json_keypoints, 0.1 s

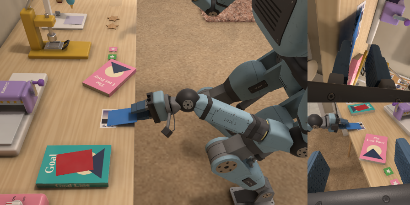R 505 -219 1056, 31 93 -20, 94 -28 19, 94. L 572 231 792, 95 0 -31, 31 0 95, 24. Camera 563 852 1434, -5 -72 -69, -100 4 4
{"right": {"points": [467.6, -330.6, 1080.3, 451.3, -203.4, 1045.4, 558.7, -234.9, 1067.1]}, "left": {"points": [458.2, 231.0, 829.6, 579.1, 230.8, 813.1, 565.4, 230.8, 771.3]}}

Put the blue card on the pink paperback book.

{"left": {"points": [458.1, 231.1, 829.3, 575.3, 230.8, 801.6, 569.1, 230.9, 782.6]}}
